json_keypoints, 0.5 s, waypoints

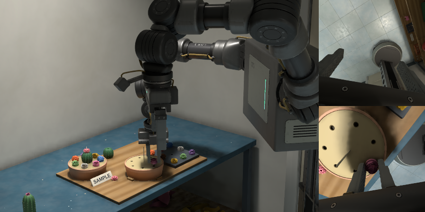R 438 -292 85, 0 0 -100, -100 7 0, 26. L 487 399 451, 0 0 -100, 0 -100 0, 110. Camera 601 1545 897, -10 -95 -31, -99 11 -2
{"right": {"points": [438.6, -291.7, 205.5, 461.2, -293.5, 85.4, 415.4, -290.3, 85.5]}, "left": {"points": [487.2, 399.1, 571.4, 487.2, 334.2, 451.4, 487.2, 464.2, 451.5]}}

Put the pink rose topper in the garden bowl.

{"right": {"points": [439.0, -290.8, 193.6, 460.6, -292.4, 73.6, 417.3, -289.4, 73.6]}, "left": {"points": [486.9, 399.8, 571.1, 486.9, 334.8, 451.2, 486.9, 464.8, 451.1]}}
